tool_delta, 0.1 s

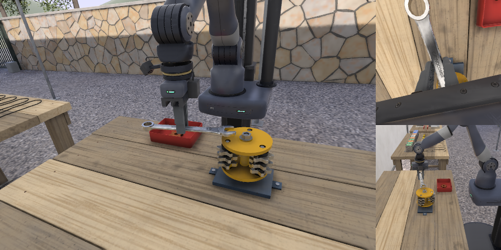R -30 237 456, 0 100 1, 23 -1 97, 19. Base. Camera 1210, -3 46 89, 100 7 0

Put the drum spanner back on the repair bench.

R521504492501501492489 B500500500
